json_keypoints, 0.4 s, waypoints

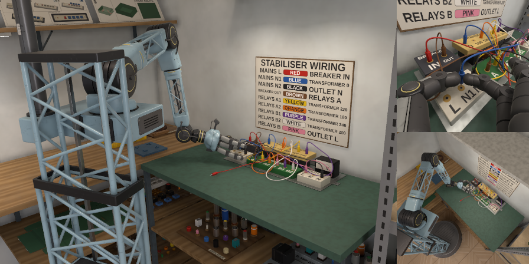R 736 -176 915, 43 -86 -28, -90 -45 -1, 3, tips 0 -16 159, 30 94 177, 0 10 161, -30 95 176. Camera -857 -792 1505, 85 45 -29, 45 -89 -5
{"arm": {"points": [684.8, -73.2, 948.0, 746.8, -171.2, 914.9, 725.9, -181.6, 914.7], "thumb": [0.0, -16.2, 158.9], "index": [30.3, 94.1, 176.6], "middle": [0.0, 10.4, 160.7], "ring": [-30.3, 95.4, 175.8]}}

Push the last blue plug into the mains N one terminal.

{"arm": {"points": [684.5, -72.8, 934.0, 745.1, -171.4, 900.8, 727.2, -180.4, 900.7], "thumb": [0.0, 0.0, 148.3], "middle": [0.0, -14.7, 143.2], "ring": [-30.3, 96.0, 176.0]}}
